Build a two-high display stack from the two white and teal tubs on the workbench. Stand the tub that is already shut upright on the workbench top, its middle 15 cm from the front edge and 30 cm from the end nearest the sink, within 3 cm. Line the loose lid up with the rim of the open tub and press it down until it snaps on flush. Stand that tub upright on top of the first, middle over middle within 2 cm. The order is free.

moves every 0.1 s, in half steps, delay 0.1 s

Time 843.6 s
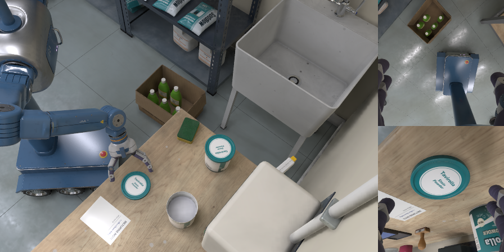C561 R455789365519586453596494529123t500429645i512569647m488569647e376696363 L463725543500600500506500400126t500575645i512426647m488426647e377670537

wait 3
R488496494
hold
hold
R488500492
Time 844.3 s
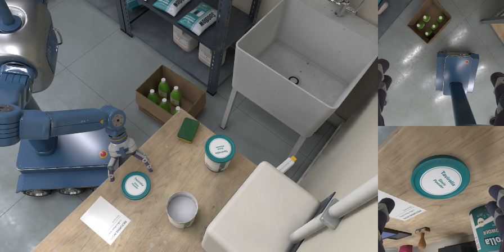C561 R455788365519586454596494529123t500429645i512569647m488569647e376696363 L463725543500600500506500400126t500575645i512426647m488426647e377670537

R492516484
R496532476
R499544468
R499546468
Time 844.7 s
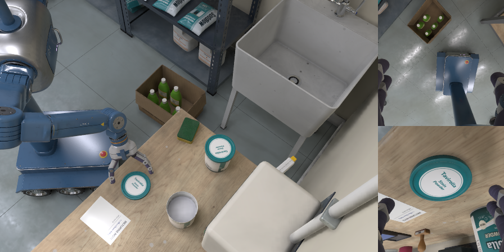C561 R456793363519586454596494529123t500429645i512569647m488569647e378700360 L463725543500600500506500400126t500575645i512426647m488426647e377670537

R497542470
R494532476
R492516484
R490504490
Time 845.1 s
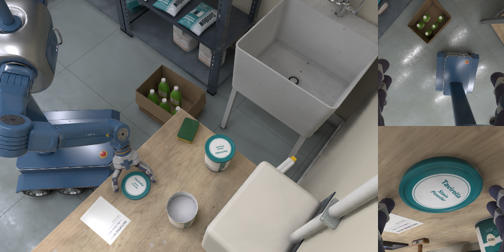C561 R458800359519587454596494529123t500429645i512569647m488569647e380704359 L463725543500600500506500400126t500575645i512426647m488426647e377670537

hold
hold
Rt500506500i500496500m500496500
hold
Ri500496500m500496500
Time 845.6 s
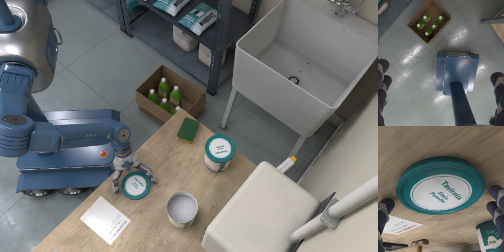C561 R458801358519586453596495529120t500430645i512567647m488567647e381704359 L463725543500600500506500400126t500575645i512426647m488426647e377670537

Rt500505501i500496500m500496500
Ri500496500m500496500
Rt500504501i500496500m500496500
Rt500502501i500499500m500499500
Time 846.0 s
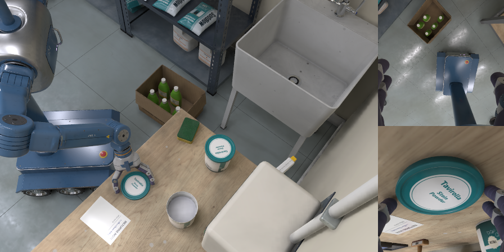C561 R458801358519586453596495529113t500433645i512563647m488563647e381704359 L463725543500600500506500400126t500575645i512426647m488426647e377670537

Rt500505501i500498500m500498500
Rt500506501i500498500m500498500
hold
Rt500506501i500497500m500498500
hold
Ri500496501m500498501
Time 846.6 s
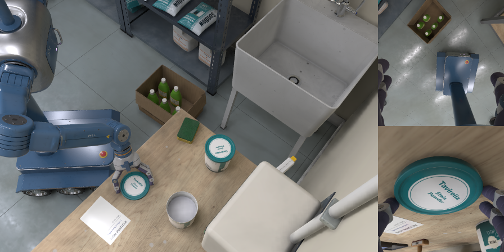C561 R458801358519586453596495529106t500436646i512560647m488558647e381704359 L463725543500600500506500400126t500575645i512426647m488426647e377670537

hold
Rm500498500
Rt500505501
R490496494
R490478494t500506501i500496500
R492456492502500500500i500495500
R498432486502496500500
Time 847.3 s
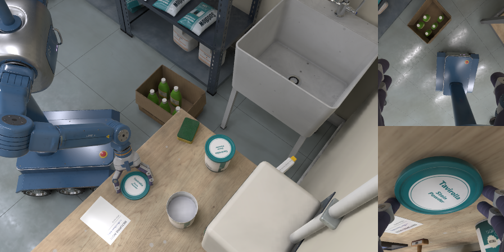C561 R458800358519586453596495529104t500437646i512561647m488556647e380704359 L463726543500600500506500400126t500575645i512426647m488426647e377670537

R506414480500490500500t500503500i500495501
R517404474500486500500t500502500i500496501m500501500
R525402470500484500500
R537408463500482500500t500502500
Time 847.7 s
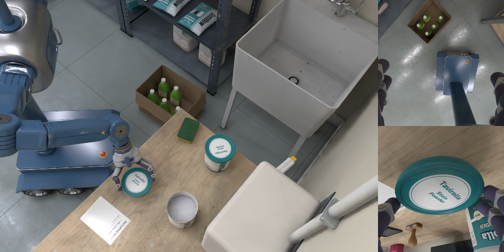C561 R463782355523587456593494536104t500437646i512561646m488557647e372699359 L463725543500600500506500400126t500575645i512426647m488426647e377670537

R547422457500480500500i500497500
R561440449500478500500t500502500
R571458443498478500500m500501500
R577480440498480500500i500497501
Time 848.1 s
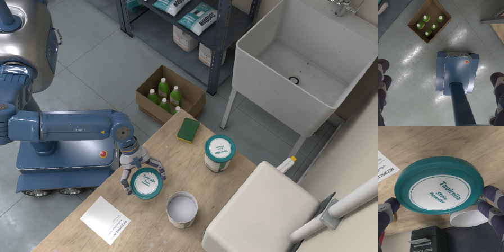C561 R475767347529587460587494549105t500437645i512561646m488557647e377693366 L463725543500600500506500400126t500575645i512426647m488426647e377670537

R579492440500482500500
R577500442500482498500
R569500447500484498500
R549502459498488498500
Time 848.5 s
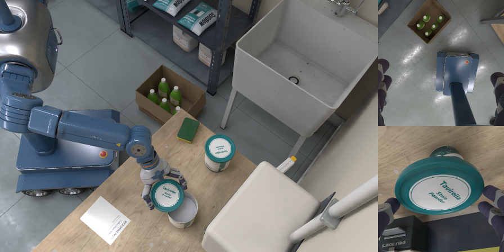C561 R493765335533587464579494560105t500437645i512561646m488558647e393696373 L463726543500600500506500400126t500575645i512426647m488426647e377670537

R531500473498492498500
R508502484500496498500t500501500
R494500494
hold
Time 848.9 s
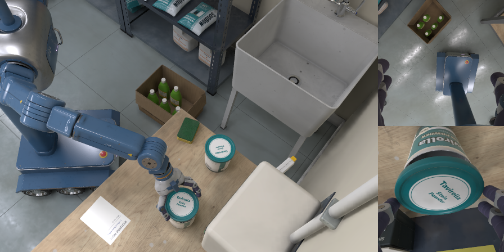C561 R501765330536587466576494565105t500437645i512561647m488558647e399700375 L463725543500600500506500400126t500575645i512426647m488426647e377670537

hold
hold
hold
Rt500502501
R486500500
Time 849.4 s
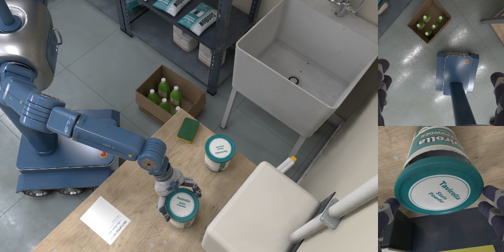C561 R501765330536587466576494565106t500436645i512561647m488558647e399700375 L463725543500600500506500400126t500575645i512426647m488426647e377670537

hold
Rt500504501i500495501m500499500
Ri500494501
Rt500504501m500498500
R488504498
R486516496i500495501m500499500
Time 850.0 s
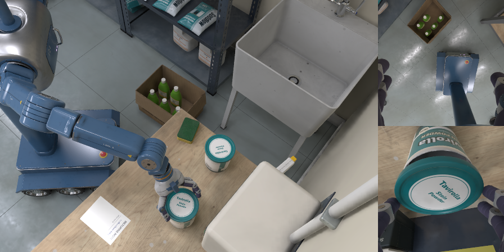C561 R501766330536587466576494565104t500437646i512561647m488557647e399700375 L463725543500600500506500400126t500575645i512426647m488426647e377670537

R486522496t500503500i500496500
R486520496m500501500
R488512498t500502500
Ri500497501m500502500
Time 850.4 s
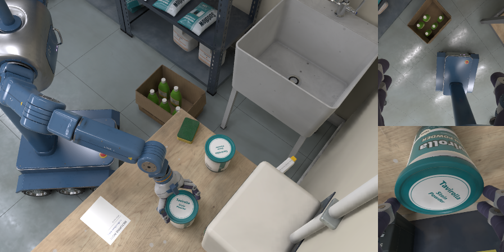C561 R501769329536587466576494565104t500437645i512561646m488556647e399701374 L463725543500600500506500400126t500575645i512426647m488426647e377670537

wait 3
Rt500501500i500498500
Ri500499500
Rt500499500i500501500m500501500
Rt500497500i500503500m500503500
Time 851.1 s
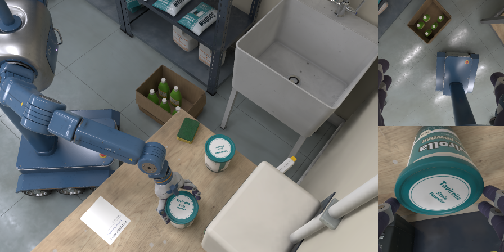C561 R501770329536587466576494565106t500437645i512562646m488558647e399701374 L463725543500600500506500400126t500575645i512426647m488426647e377670537

Rt500494500i500505500m500506500
Rt500494500i500506500m500509500
Rt500496500i500504500
Rt500499500
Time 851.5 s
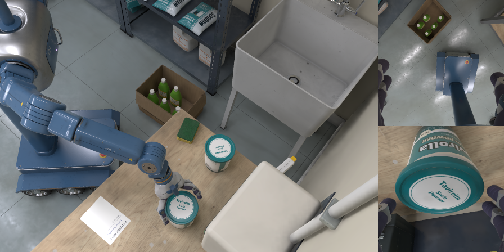C561 R501770329536587466576494565120t500430645i512568646m488566647e399701374 L463725543500600500506500400126t500575645i512426647m488426647e377670537

hold
Rm500501499
R488500500
R488506502498500502500
R490510504
R494508506
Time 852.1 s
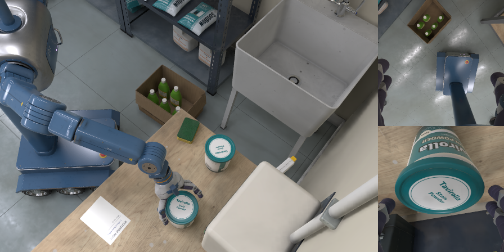C561 R501771329536587466576494565121t500430645i512568646m488568646e400701374 L463725543500600500506500400126t500575645i512426647m488426647e377670537

R498504508
R498500508
R494498506
R490498504
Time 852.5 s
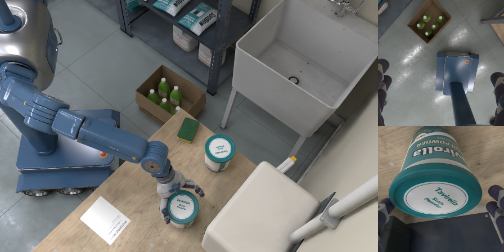C561 R502772331536587466576495565121t500430645i512568646m488568646e402702375 L463725543500600500506500400126t500575645i512426647m488426647e377670537

R488498500
R484492496t500502501
R480484492
R480472494
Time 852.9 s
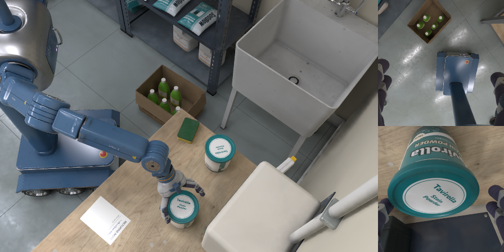C561 R502772331536587466576495565121t500430645i512568646m488568646e401702375 L463725543500600500506500400126t500575645i512426647m488426647e377670537

R482464496
R486470498
Rt500499500
hold
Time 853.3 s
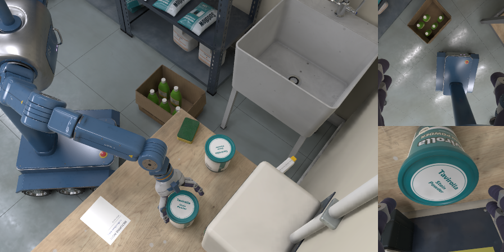C561 R501766330536587466576495565120t500431646i512568646m488568646e400700375 L463725543500600500506500400126t500575645i512426647m488426647e377670537

hold
Rt500506500i500493500m500493500
Rt500512500i500487500m500487500
R486498500i500487500m500487500
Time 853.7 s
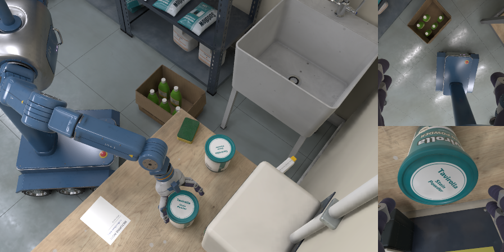C561 R501766330536587466576495565114t500434646i512565646m488565646e400700375 L463725543500600500506500400126t500575645i512426647m488426647e377670537

Rt500508500i500488500m500488500
Rt500505499i500487500m500487500
Rt500504499i500487500m500487500
Rt500506500i500487500m500487500
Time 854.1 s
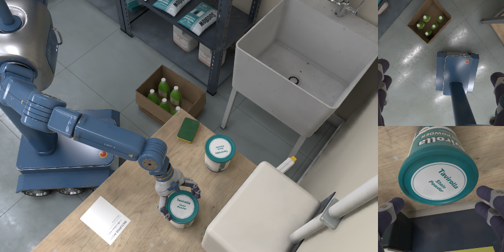C561 R501766330536587466576495565087t500444646i512549646m488549646e400700375 L463725543500600500506500400126t500575645i512426647m488426647e377670537

Rt500508500i500495500m500495500
Rt500509500i500495500m500495500
Rt500510500i500497500m500497500
Rt500510500
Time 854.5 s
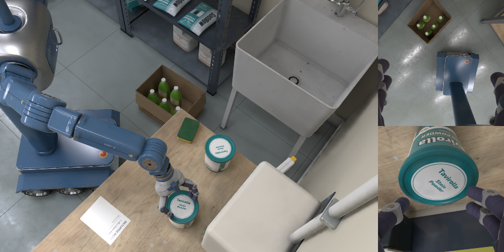C561 R501766330536587466576495565070t500453645i512540646m488540646e400700375 L463725543500600500506500400126t500575645i512426647m488426647e377670537

Rt500506500i500493500m500493500
Ri500499500m500499500
Rt500511499i500491499m500491499
Rt500501500i500502500m500502500
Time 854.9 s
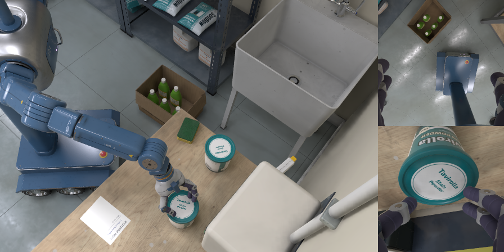C561 R501766330536587466576495565059t500460645i512536646m488536646e400700375 L463725543500600500506500400126t500575645i512426647m488426647e377670537

R488504500500504500500
R488510498500508498500
R488516498
R486516498502504500500
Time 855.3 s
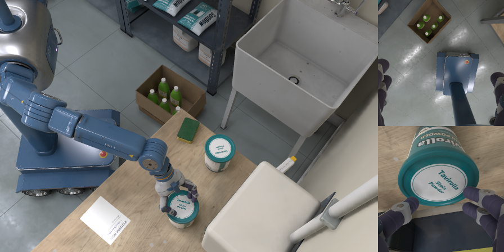C561 R501767330535587465577494563058t500462645i512537646m488537646e400701375 L463725543500600500506500400126t500575645i512426647m488426647e377670537

R486516500502502500500
R486520500
R488526502
R488530500i500501501
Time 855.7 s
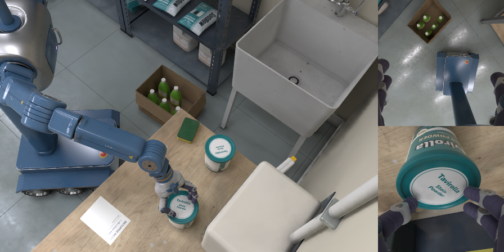C561 R501769330536586465578493563059t500462645i512537646m488537646e400701374 L463725543500600500506500400126t500575645i512426647m488426647e377670537

R488530500
R488530500t500500501
hold
hold
R492506504t500486500i500515501m500512500
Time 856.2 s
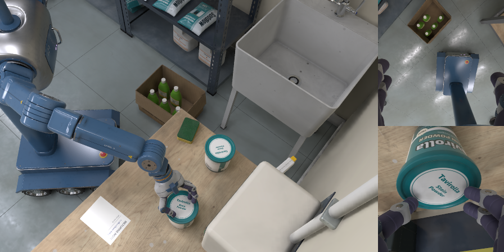C561 R501769330537586464578493563058t500462645i512537646m488537646e400701374 L463725543500600500506500400126t500575645i512426647m488426647e377670537

R494480514502498502500t500470499i500531500m500524500
R505460542496490498500t500454495i500548496m500534500
R515446574492484494500t500472498i500533496
R518458600490480494500t500489499i500510498
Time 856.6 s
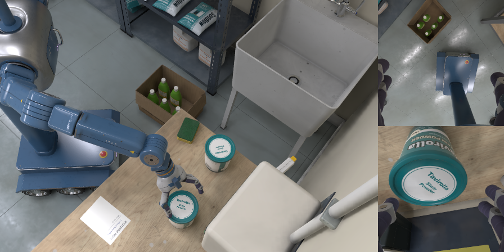C561 R504763337539585465574494567126t500422643i512580645m488569647e399696378 L464726542500600500506500400126t500575645i512426647m488426647e377670537

R522476610490478494500t500503502i500494502
R526498609490476494500
R530510607490476492500
R530516609490476492500
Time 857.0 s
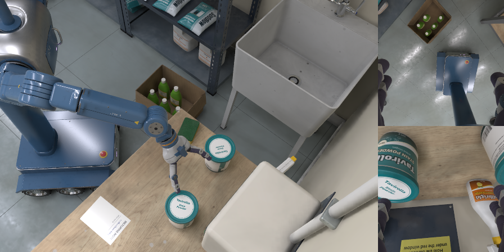C561 R511761360549580466561496579126t500425645i512574647m488573646e400689388 L463725543500600500506500400126t500575645i512426647m488426647e377670537

R526514609490476492500
R524510608490476492500
R522510596492478494500
R518510576494482494500
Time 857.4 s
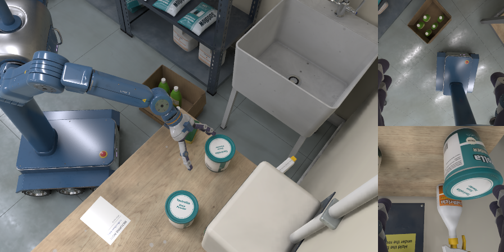C561 R518763382559575469547499588126t500425645i512574647m488573646e404686401 L463725543500600500506500400126t500575645i512426647m488426647e377670537

R511508550496488496500
R501504526498492498500
hold
hold
